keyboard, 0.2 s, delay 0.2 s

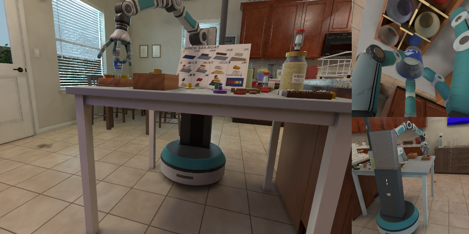R -305 -91 985, -12 99 -7, 73 4 -69, 41, tips 0 -27 147, 89 -29 145, 16 23 146, -18 25 146, -89 -29 145. Base. Camera 888, 1 21 98, 100 -3 0

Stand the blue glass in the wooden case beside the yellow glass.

> a1 f26 x15 middle -1 0 -1 ring 1 1 0
